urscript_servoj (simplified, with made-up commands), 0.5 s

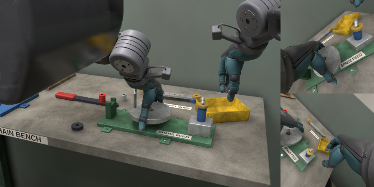R joints 18 65 -34 124 44 -61 32, 475 -257 125, 0 0 -100, 95 30 0, 38, tips 15 21 124, 21 73 125, 4 74 125, -12 74 121. L joints 59 13 -96 100 21 -85 94, 445 -70 37, 0 1 -100, -100 0 0, 96, tips 15 15 122, 21 -123 113, 4 -120 118, -13 -114 118. Torso joints 463. Base. Camera -218 -278 383, 87 31 -38, 34 -94 1
right: servoj([0.3224, 1.1259, -0.5958, 2.1691, 0.7694, -1.0575, 0.5635])
right: rq_move(155)
right: set_thumb([0.015, 0.021, 0.124])
right: set_index([0.021, 0.073, 0.125])
right: set_middle([0.004, 0.074, 0.125])
right: set_ring([-0.012, 0.074, 0.121])
left: servoj([1.0331, 0.2275, -1.6696, 1.7423, 0.3663, -1.4865, 1.6322])
left: rq_move(0)
left: set_thumb([0.015, 0.015, 0.122])
left: set_index([0.021, -0.123, 0.113])
left: set_middle([0.004, -0.120, 0.118])
left: set_ring([-0.013, -0.114, 0.118])
set_torso([0.463])
set_base([0.000, 0.000, 0.0000])

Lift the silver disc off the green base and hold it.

right: rq_move(154)
right: set_thumb([0.015, 0.020, 0.124])
right: set_index([0.021, 0.074, 0.125])
left: servoj([1.0328, 0.2269, -1.6692, 1.7421, 0.3676, -1.4859, 1.6317])
left: rq_move(114)
left: set_thumb([0.017, -0.041, 0.122])
left: set_index([0.020, -0.098, 0.121])
left: set_middle([0.004, -0.103, 0.121])
left: set_ring([-0.012, -0.115, 0.117])
